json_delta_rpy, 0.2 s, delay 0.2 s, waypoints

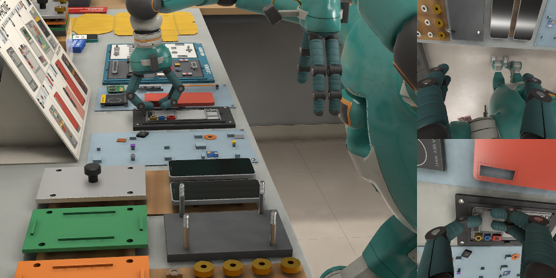R 515 -231 9, -10 -1 -99, -98 -17 10, 13, tips 0 -15 129, 12 14 130, -12 14 131. L 293 228 200, 0 0 -100, 0 -100 0, 126, tips 0 75 145, 12 -74 147, -12 -74 147. Base. Camera 561 1205 526, -10 -92 -38, -99 11 1

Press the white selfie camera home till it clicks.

{"right": {"position": {"x": 0.0, "y": 0.0, "z": -16.0}, "rotation": {"roll": 0.0, "pitch": 0.0, "yaw": 0.2}, "thumb": {"thumb_x": 0.0, "thumb_y": 0.0, "thumb_z": 0.4}, "index": {"index_x": 0.0, "index_y": 0.3, "index_z": 0.2}, "middle": {"middle_x": 0.0, "middle_y": 0.1, "middle_z": -0.1}}, "left": {"position": {"x": -0.4, "y": 0.0, "z": -0.3}, "rotation": {"roll": 0.0, "pitch": 0.1, "yaw": 0.0}}, "base": {"forward": -0.2, "left": 0.0, "turn_left": 0.0}}
